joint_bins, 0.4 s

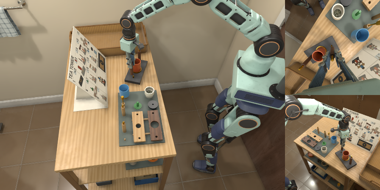R joints -5 54 -2 71 2 54 13, 644 41 141, 0 0 -100, 17 98 0, 18. Torso joints 441. Base. Camera 308 851 969, 19 -58 -79, -95 -31 0

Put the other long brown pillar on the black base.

129 132 128 124 128 128 127 22 128 128 128 128
